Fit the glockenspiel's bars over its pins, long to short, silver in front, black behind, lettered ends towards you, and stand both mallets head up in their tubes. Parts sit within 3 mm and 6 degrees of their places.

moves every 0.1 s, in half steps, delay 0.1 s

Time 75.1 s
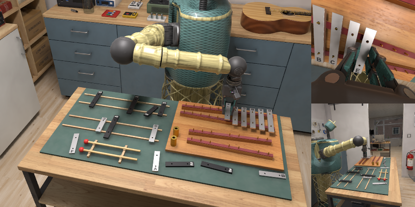C538 R590723526501600499403501523023e470651534

R501516502
R503518500
R500514500
R500510500
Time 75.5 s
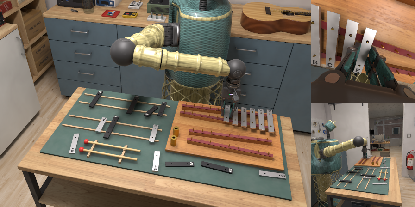C538 R589726526501600499403501524023e470653533

hold
hold
R501504502500500500510
R501504502500500500504
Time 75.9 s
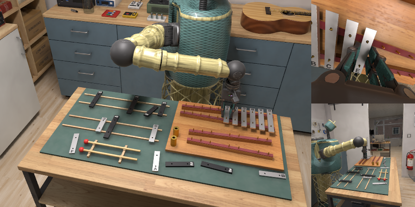C538 R589727526501600499403501524023e470653533

hold
hold
hold
hold
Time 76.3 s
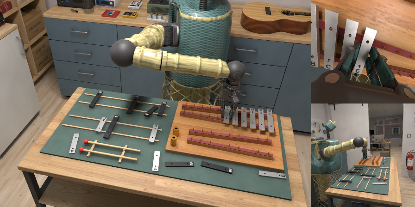C538 R589728526501600500403501524028e470654533

R500488500
R500466500
R481448494500502500503
R446438488498508501500e446478528
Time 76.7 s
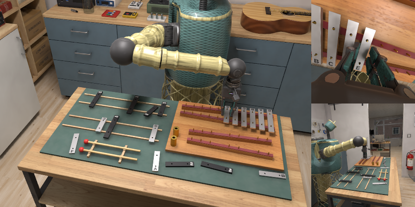C538 R589723526501600500403501524028e470652534

R411450482500522500500
R386474475500538500500
R377492472501550502505
R374498472501562502500
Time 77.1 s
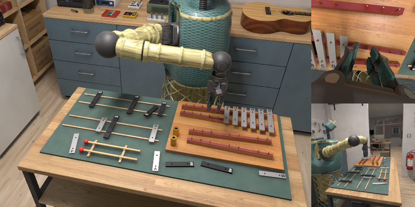C538 R568715521501600499410501544034e453648542

R374500472501568502503e399510568
R372500473500570503500e407512570
R371500472500570503503e411516572
R372500473498570501500
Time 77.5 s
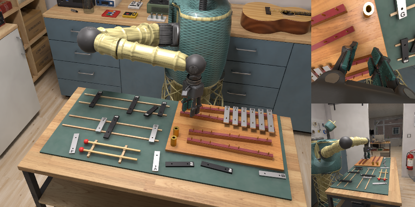C538 R541715515500600499443501582041e432650557

R372500473498570501503
R374500472500570503500
R376500471501570502500
R376498471501570502503e446524565
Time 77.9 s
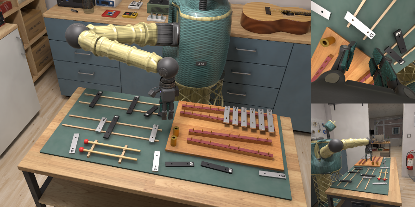C538 R513715509500600499492501600045e414653574

R372500473500570503506
R371500472500570503500
R374498472500570503500
R376498471500570503503
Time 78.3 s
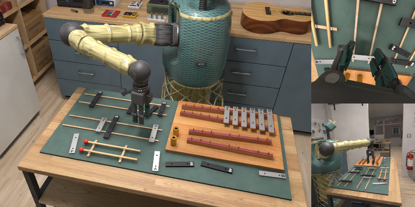C538 R485715503500600500544500590051e403658589

R374500469500570503506
R374498469500570503500e476522541
R374498472500570503500
R374500472500570503503
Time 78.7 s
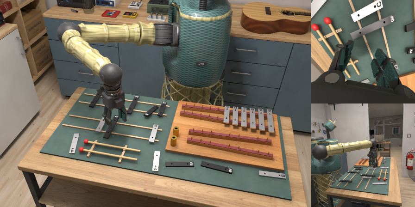C538 R457715497500600501583500555057e397662599

R377500470500564503506
R379504468500556503500
R385510474500544503500
R399514478500528503500
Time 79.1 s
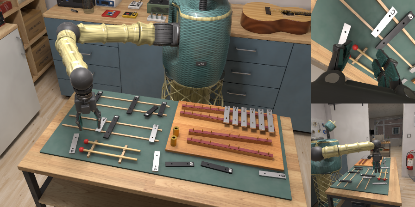C538 R429716491500600501599500512063e394664604

R424514482500514503500
R449514486e499512498
R473508490
R491502494
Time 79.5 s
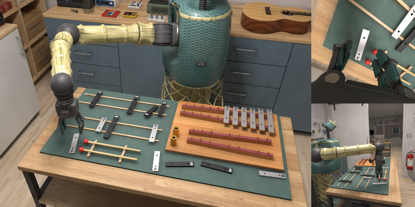C538 R414719488500600501600500502063e393666605

hold
R504498499498500501500
hold
hold
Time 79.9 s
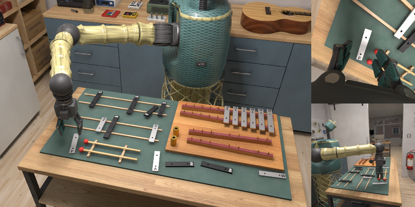C538 R413719487499600501600501502063e393667605

R502524499500500500479
R503548498500500500472
R503566498
R502570499
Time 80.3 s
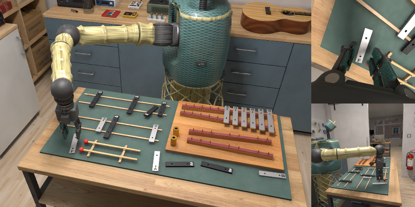C538 R414726487499600501600501502034e393668605

R501558502
R501538502
R503518500
R503506500
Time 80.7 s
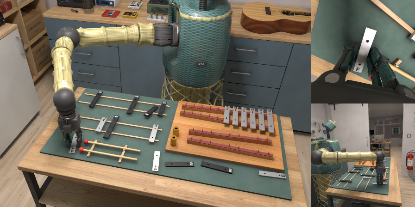C538 R414738487499600501600501502035e393671604

hold
R501500502500500500479
hold
hold
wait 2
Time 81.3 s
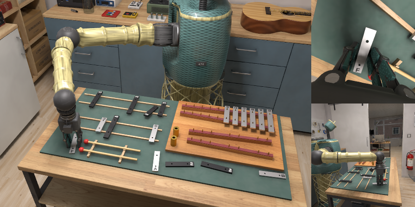C538 R414738487500600500600500502035e393671604

hold
R498500501
hold
hold
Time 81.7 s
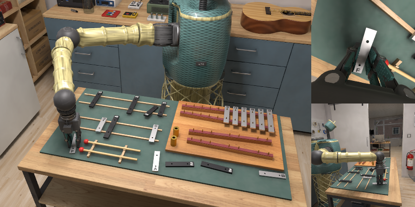C538 R414738487500600500600500503023e393671604

hold
R501474502
R503444500
R514410502500498500500
R534394505501490502500
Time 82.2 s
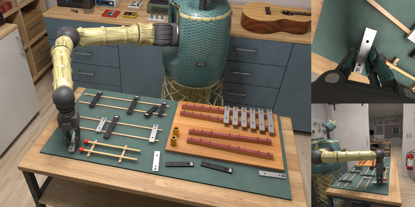C538 R413732487500600500600500502023e393670605

R575414516501476502500
R612448526500460500500e504490495
R628476531500444500500
R632492533502432499500
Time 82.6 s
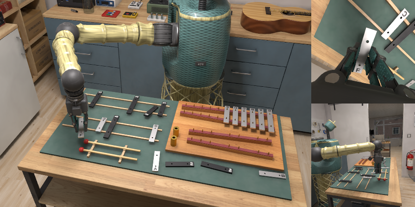C538 R428715490499600500598501520023e394665605

R631498534502428499500
R628500534502426499500
R630500533502426496500
R635498534502426496500e522488459
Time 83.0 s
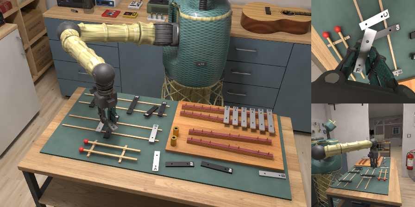C538 R455714497498600499575502566023e396662601

R638498534502424499500e527488450
R635498534502426499500
R634498532500426497500
R635498534500426497500
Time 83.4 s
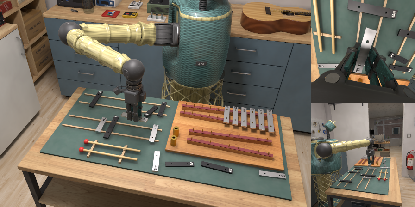C538 R484713504498600499529501596023e402658591

R635498534502424499500e548480431
R634500532502424499500e556480428
R632500533500426497500e559484428
R634498535500426497500
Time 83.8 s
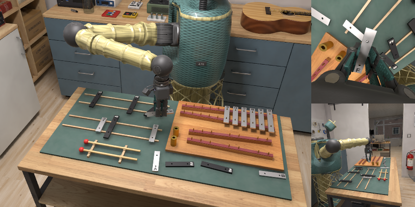C538 R513713511499600499474501596023e412653577

R634498535502426499500
R635500534502426499500
R634500532502426499500e590488423
R632498533502428499500e595496424
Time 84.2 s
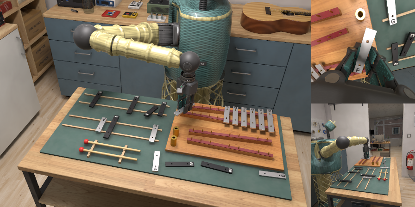C538 R541713518499600499427500568023e429648560

R632498533500440497500
R627502532500454497500
R609520528502470499500
R581538522502486499500
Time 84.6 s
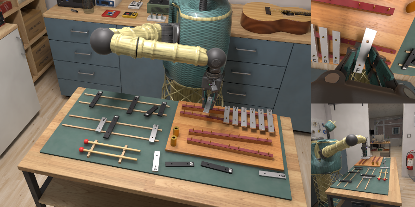C538 R569712525500600499405500530023e451646545

R543544510500494497500
R515538504
R502524503e500520493
hold
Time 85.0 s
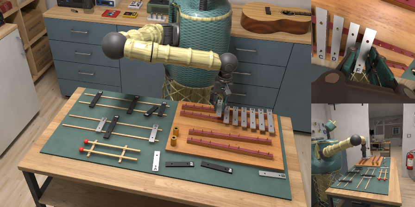C538 R580720528500600499403501523023e461648539

R502500499
hold
hold
R498500501
R498502501
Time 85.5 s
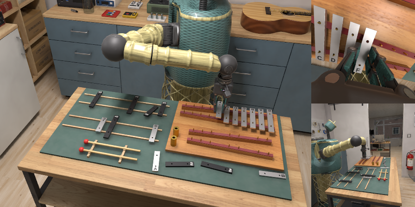C538 R580722528501600499403501523023e461650538

R498506501500502500500
R498510501
R498514501
R498516501
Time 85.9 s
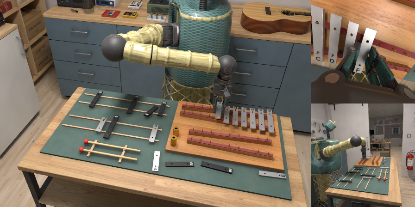C538 R580723528501600499403501524023e461650538

R500518500
R500518500
R500514500
hold
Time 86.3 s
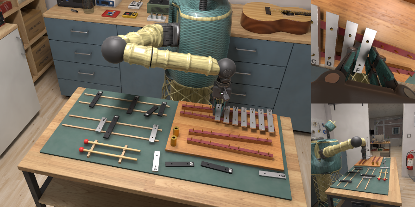C538 R579727528501600499403501524023e461652537

R501502502
hold
hold
R501502502500500500510
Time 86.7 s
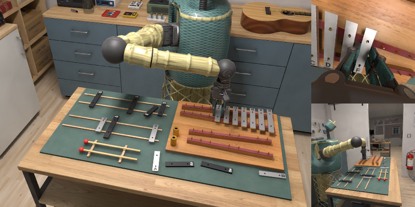C538 R579728528501600499403501524023e461652537

R501502502500500500504
hold
hold
R501488502
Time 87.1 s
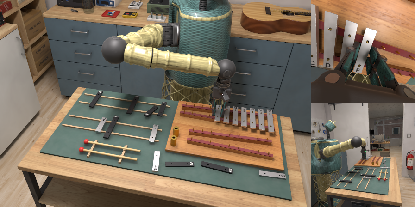C538 R579728528501600498403501524028e461652537

R501466502
R482446493502500499505
R447438480
R410450467501498502512e421496544
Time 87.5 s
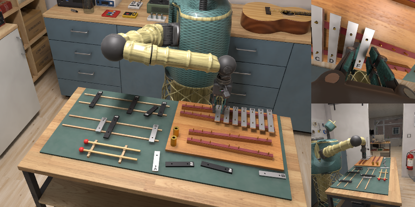C538 R578721528501600499403501524028e459649539

R388474461e406516551
R380494457500498500507
R376500455
R375500454500498500506
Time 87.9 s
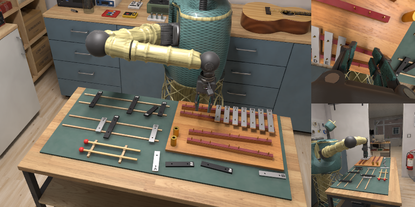C538 R556714520501600499403501522048e439651550

R375500454
R374502455501498502507e425530564
R376504458e433534560
R386510458
